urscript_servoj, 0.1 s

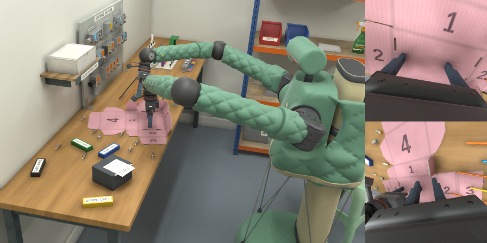R joints 98 46 -91 92 -73 72 -150, 876 -189 104, 12 41 -91, 27 -89 -36, 30. L joints 111 16 -116 92 111 -70 81, 792 -69 15, 0 0 -100, 24 -97 0, 100. Torso joints 458. Base. Camera 460 1754 990, 8 -88 -46, -99 -12 6
servoj([1.7048, 0.7999, -1.5922, 1.6022, -1.2769, 1.2512, -2.6104]) # right
rq_move(186) # right
servoj([1.9428, 0.2756, -2.0315, 1.6010, 1.9337, -1.2236, 1.4202]) # left
rq_move(24) # left
set_torso([0.458])
set_base([0.000, 0.000, 0.0000])

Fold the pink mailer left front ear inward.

servoj([1.7169, 0.8001, -1.5974, 1.6125, -1.2961, 1.2618, -2.5992]) # right
servoj([1.9337, 0.2736, -2.0376, 1.6004, 1.9276, -1.2166, 1.4188]) # left
rq_move(23) # left
set_torso([0.457])
set_base([0.000, 0.000, 0.0003])
